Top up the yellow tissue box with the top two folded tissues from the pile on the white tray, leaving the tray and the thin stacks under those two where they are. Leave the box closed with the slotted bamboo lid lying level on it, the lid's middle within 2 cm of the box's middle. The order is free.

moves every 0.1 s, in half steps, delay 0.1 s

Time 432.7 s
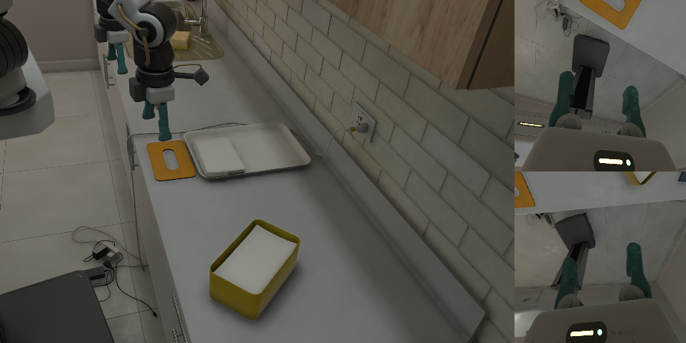C536 R460626452499600500550500413072e393534468 L422633535500600500550500413072e358537546

R496498502 L496498502
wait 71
R497500500 L497502500
R497510500e500512500 L497512500e500514500
R497526500e500530500 L497528500e500530500
R496542502e500542500 L496542502e500542500
R497550503e503544500 L497550503e503546500
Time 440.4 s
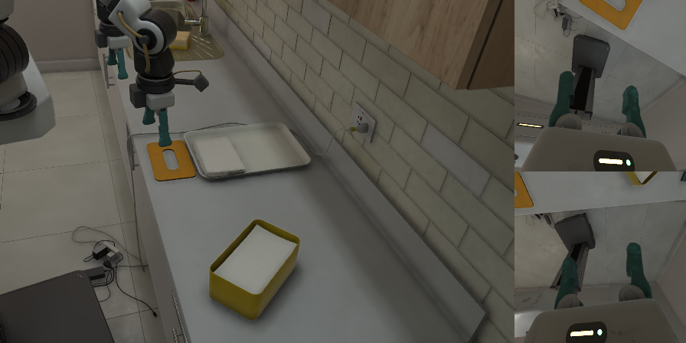C536 R460630452499600500550500413072e394537468 L422638535500600500550500413072e358540546

R499550502e504546498 L499550502e504546498
R497542500e500544500 L497542500e500544500
R497526500e493540502 L497528500e492538501
R496508502
hold
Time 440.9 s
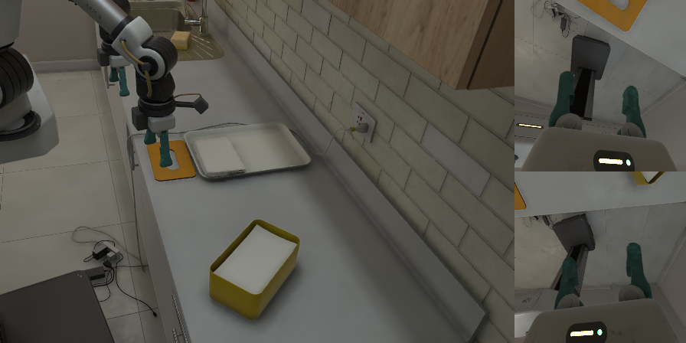C536 R460641452499600500550500413072e393549468 L422648535500600500550500413072e358552546

hold
hold
hold
hold
R501508517500500497464 L497498516500496500500
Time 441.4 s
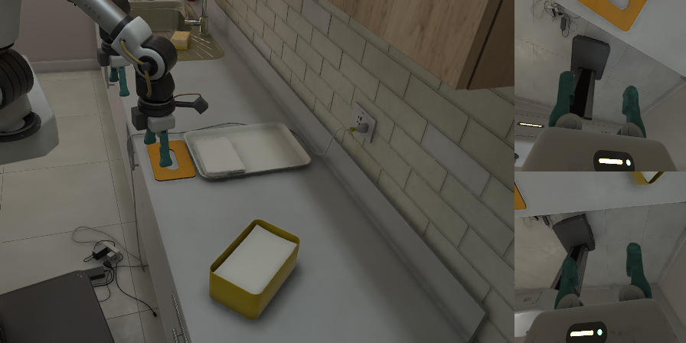C536 R460640452499600500550500413072e393549468 L422648535500600500550500413072e358552546

R508518534501502496500 L496498531500490500500
R518532556502504494500 L498500557500482500500
R526542573502504491500 L499500579500476500500
R531552592504506490500 L498500599500468500500
R535558603506506487500 L492498612500464500500
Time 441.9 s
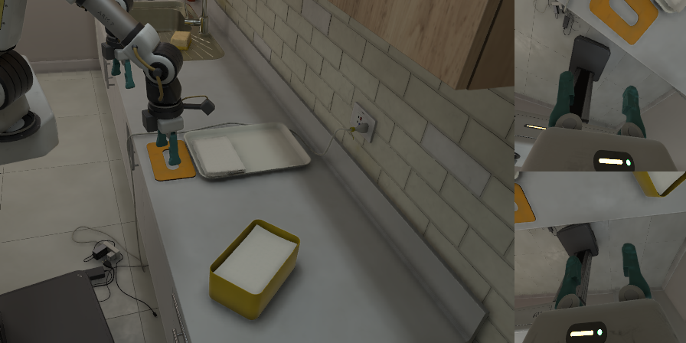C536 R466650468505600502547499412037e400551469 L422648551500600500565500424072e358552549

R536560607505506486500 L485498617501462498500
R536560607505506486500 L478498619501462498500
R535560605506506487500 L468498615500462500500
R535560605506506487500 L460498612500462500500
R538560605506508487500 L459500598502466501500
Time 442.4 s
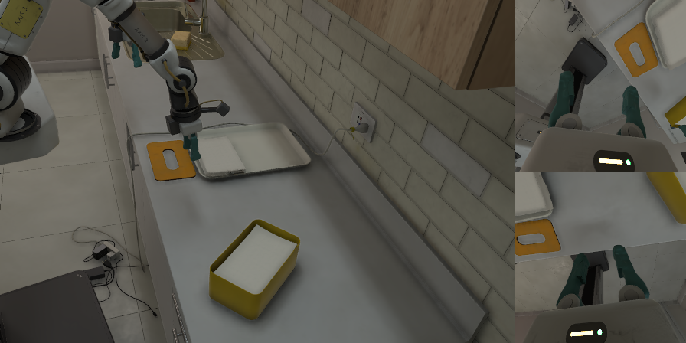C536 R475665492514599505542498409036e412556474 L418648578500600499585500447072e357552554

R538560605508508485500 L463500582502470501500
R538562605508506485500 L471498560503478500500
R538560605506506487500 L481498539501486498500
R538560605506506487500 L488498519
R536560604506506487500
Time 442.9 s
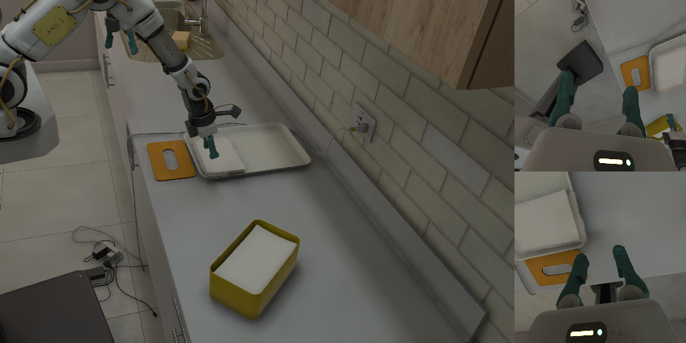C536 R486683522526596508536499407036e427573495 L411648596500600500594499466072e357552559

R538564602506506487500
R534566597506506487500
R528570578505504488500
R519570554505502491500
R510558528
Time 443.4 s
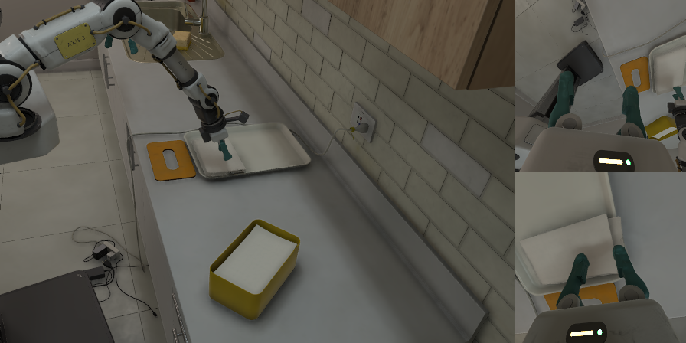C536 R494702544534593511532500405036e430595511 L411648596500600500594500466072e356552558

R503540508
R500520500
hold
hold
hold
hold
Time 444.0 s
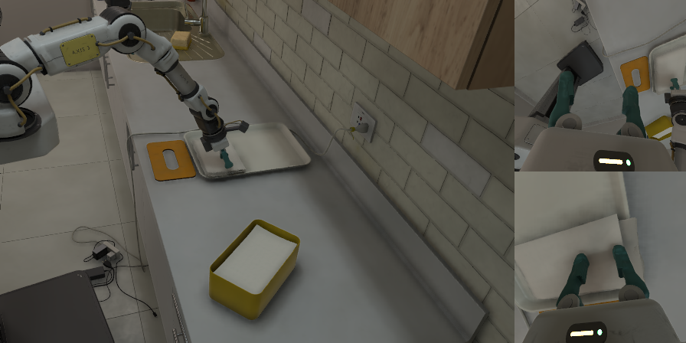C536 R495707546535593512532500405036e431601513 L410648596500600500594500466072e356552558

hold
R497496497 L497498497
hold
hold
hold
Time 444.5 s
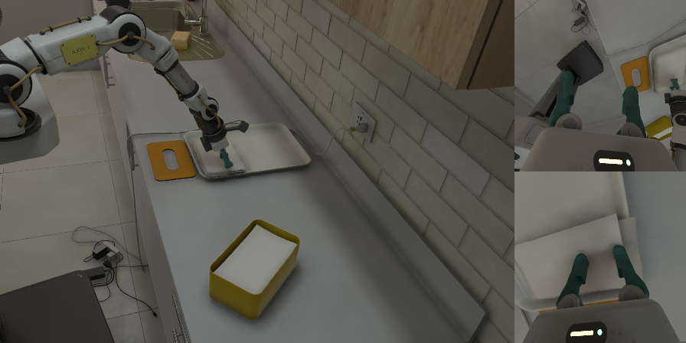C536 R495707545535593512532500405036e431600513 L410648595500600500594500466072e356552558

hold
L498498499
R498500496
R495502493500500497500
R495506493
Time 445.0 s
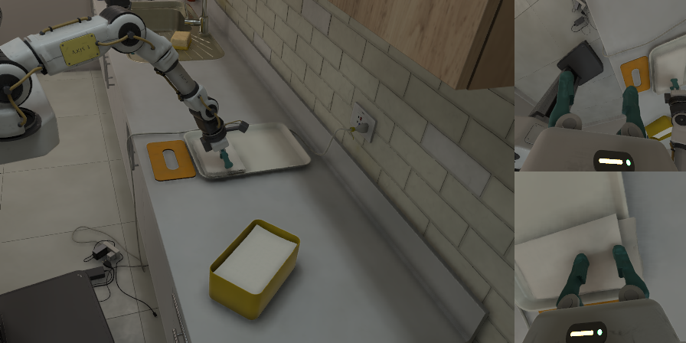C536 R494707545536593512532500405036e431600513 L410648595500600500594500466072e356552558

R495508496
R497510497
R498508499
R498510499
R497510497
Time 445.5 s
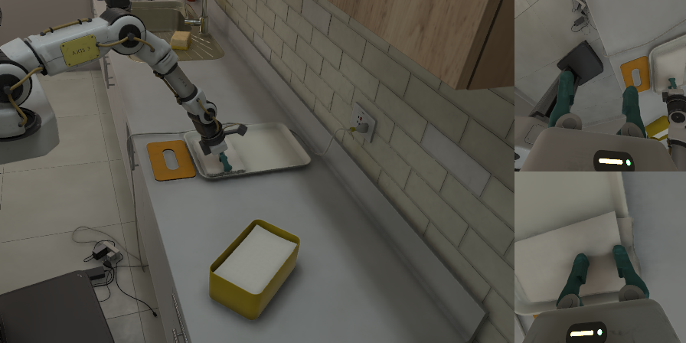C536 R494710545536592512532500405036e431602513 L410648595500600500594500466072e356552558

R498494499
hold
hold
hold
hold
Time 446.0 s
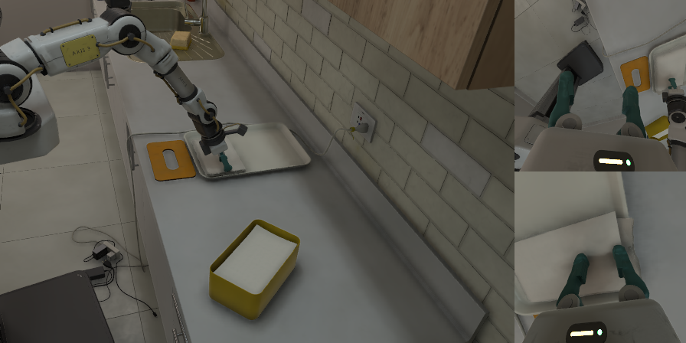C536 R494709545536592512532500405036e431602513 L410648595500600500594500466072e356552558

hold
R498500499500500500490
R498500499500500500490
R498498499500500500490
hold
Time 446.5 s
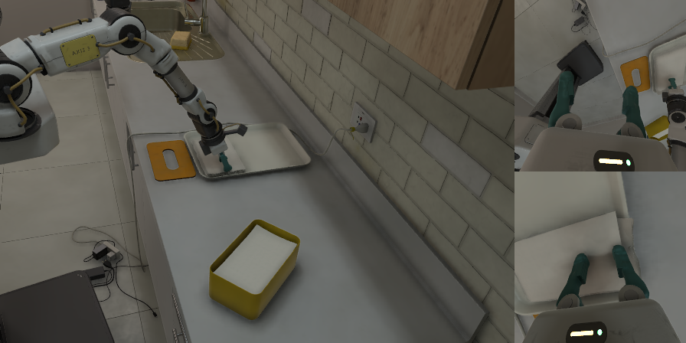C536 R494709545536592512532500405029e431602513 L410648595500600500594500466072e356552558

R498500499500500500490
R498500499500500500490
R498498499500500500490
R498498499500500500491
R498498499500500500492
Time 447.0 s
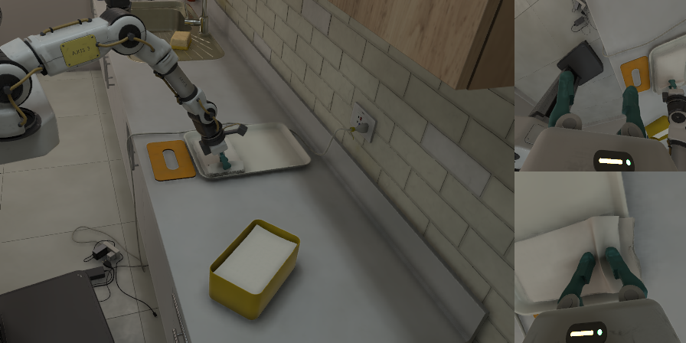C536 R494709545536593512532500405016e431602513 L410648595500600500594500466072e356552558

R498498499500500500492
R498498499500500500492
hold
R498498499500500500495
hold
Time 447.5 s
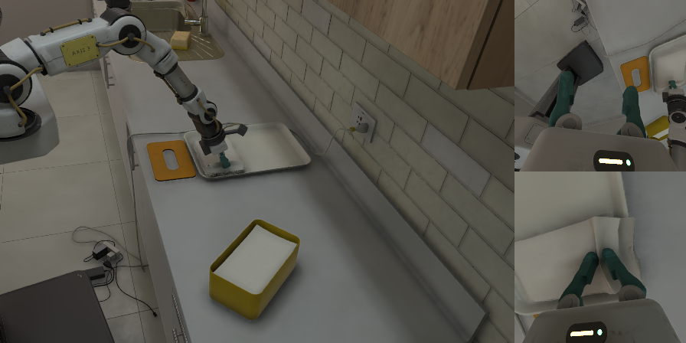C536 R494709544536593512532500405006e431602513 L410648595500600500594500466072e356552558

hold
hold
hold
hold
hold
hold
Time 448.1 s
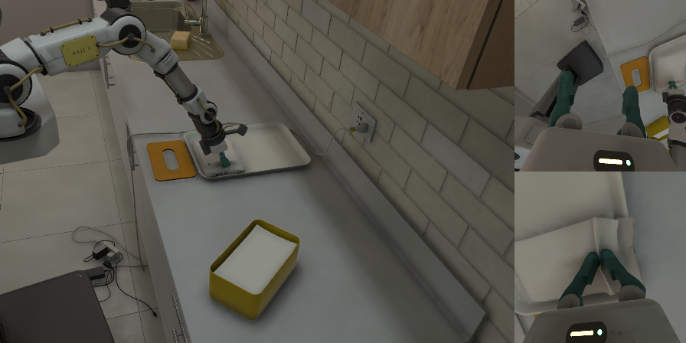C536 R494709544536593512532500405002e431602513 L410648595500600500594500466072e356552558

hold
R498500499
hold
hold
hold
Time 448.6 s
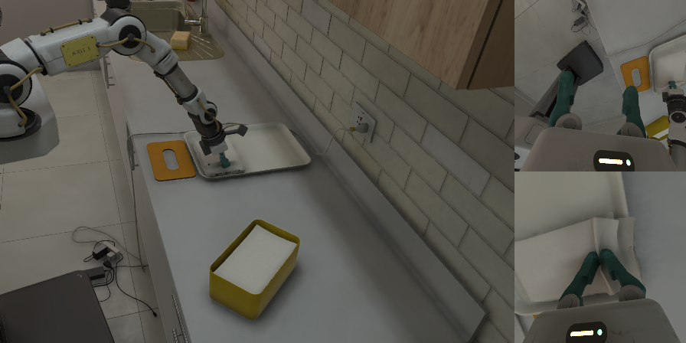C536 R494710544536593512532500405002e431602513 L410648595500600500594500466072e356552558

hold
R498484499
R498468499
R498446499
R497428497
R497408497
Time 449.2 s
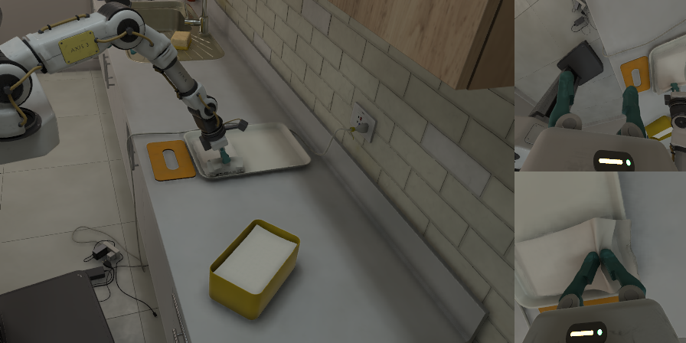C536 R494702544536593512532500405002e429594512 L410648595500600500594500466072e356552558

R500394494500502500500
R506388481500508500500
R512394462500514503500
R520406441499522504500
R528420420499528504500
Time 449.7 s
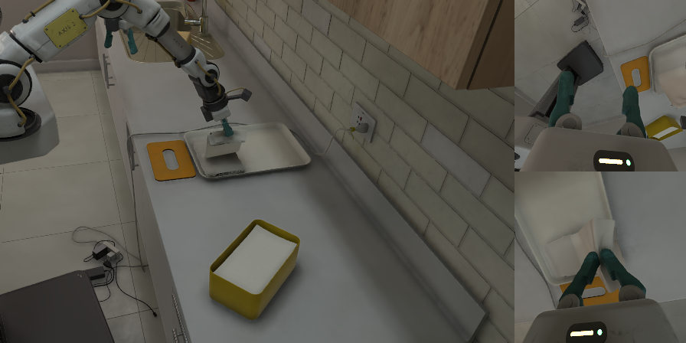C536 R495678541536593510527500404002e424578506 L410648595500600500594500466072e356552558

R532436406499534504500
R536446396500538503500
R536454396500538503500
R536456396499538502500
R536454396497538500500
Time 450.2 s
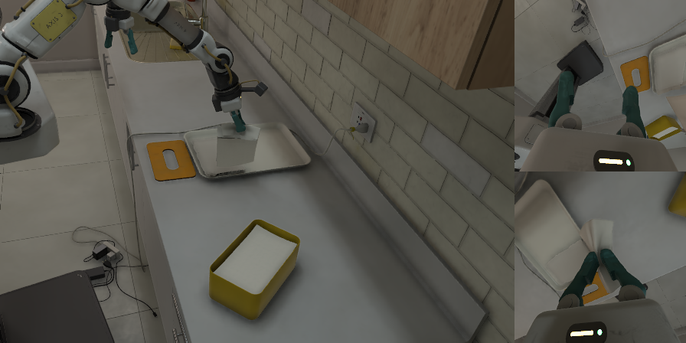C536 R504662517535594500498501400002e423570497 L410648595500600500594500466072e356552558

R536456396498536499500
R534462394498534499500
R534470394498532499500
R537482391500528497500
R537492391500522497500
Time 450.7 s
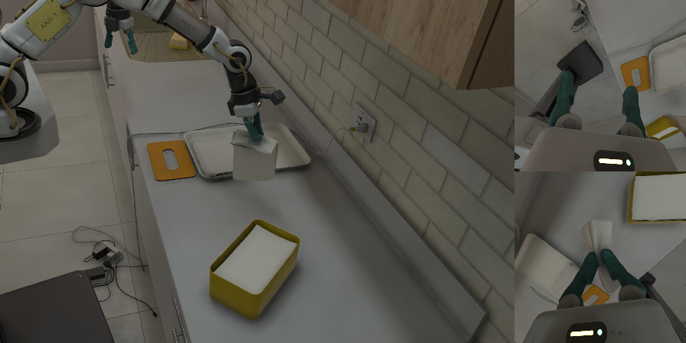C536 R513652490533594488467500406002e425569490 L410648595500600500594500466072e356552558

R538500390498518496500
R534506394497516497500
R531508407500512497500
R525506423500510497500
R516502445500508497500
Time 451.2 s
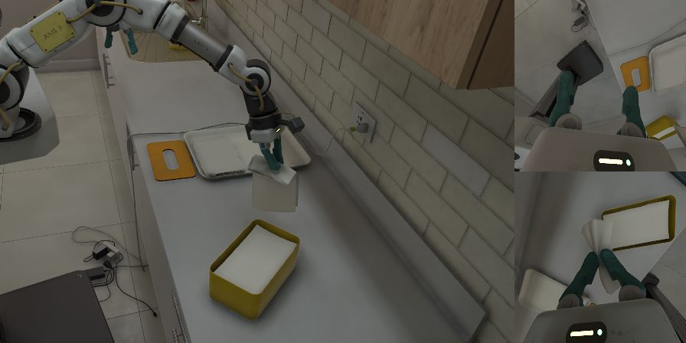C536 R524653461532593482451500413002e434577479 L411648595500600500594500466072e356552558

R510500464498506499500
R505498483
hold
R496498502
hold
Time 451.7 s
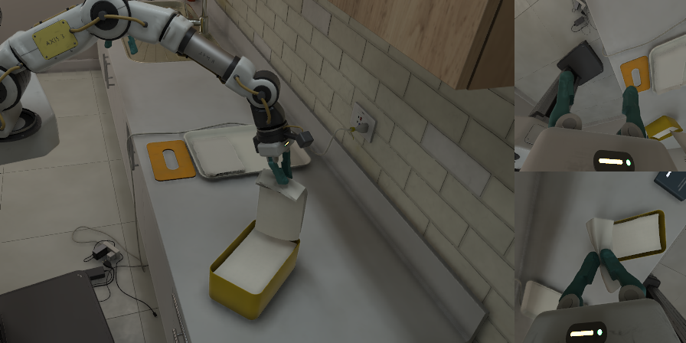C536 R526653454532593481448500415002e436579477 L411648595500600500594500466072e356552558

hold
hold
hold
R496498502
hold
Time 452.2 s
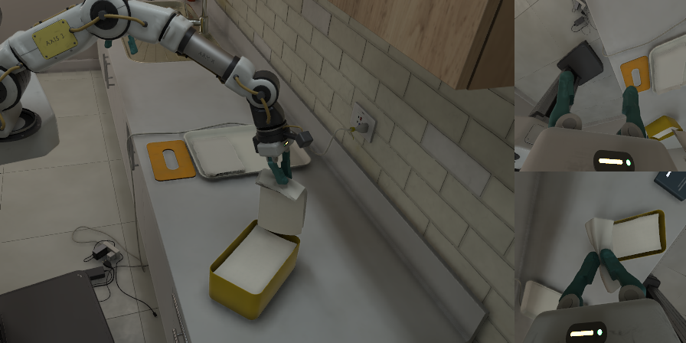C536 R526653454532593481448500415002e436579477 L411648595500600500594500466072e356552558

R496496502
hold
hold
hold
hold
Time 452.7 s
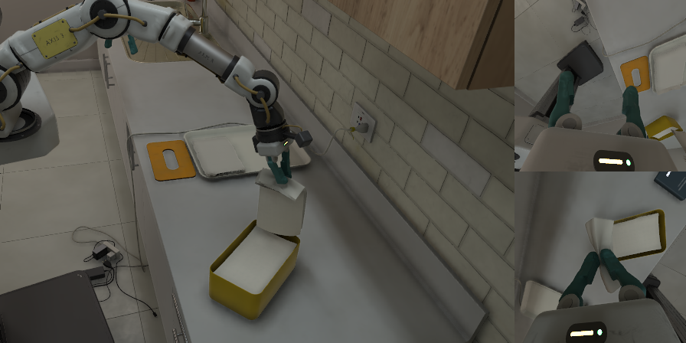C536 R526653454532593481448500415002e436579477 L411648595500600500594500466072e356552558

R494498498501508498500
R492502493501514498500
R491510489500520500500
R489520485499524502500
R489540485498518499500
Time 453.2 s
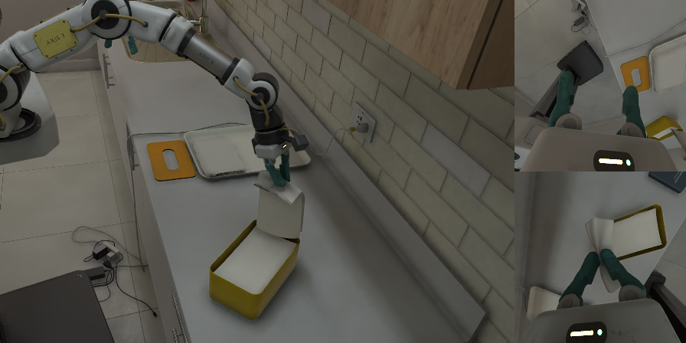C536 R525656452529593477437500422002e437581478 L410648595500600500594500466072e356552558

R488558484
R481562476500498500500
R474554463500492500500
R469548454500490500500
R467548452500490500500
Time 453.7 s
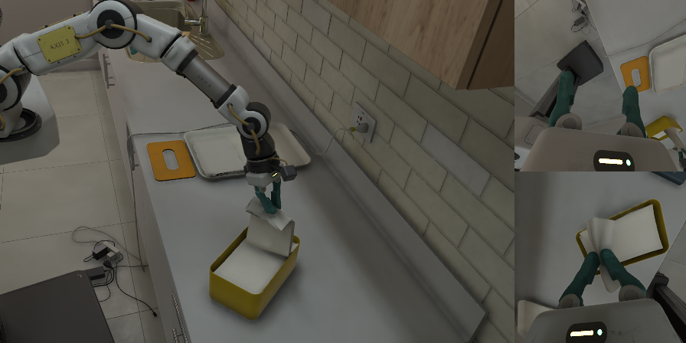C536 R521670446529593476437500422002e438584476 L411648595500600500594500466072e356552558

R469548454500492500500
R469548454501492498500
R469548454501490498500
R469548454500490500500
R469550457500492500500
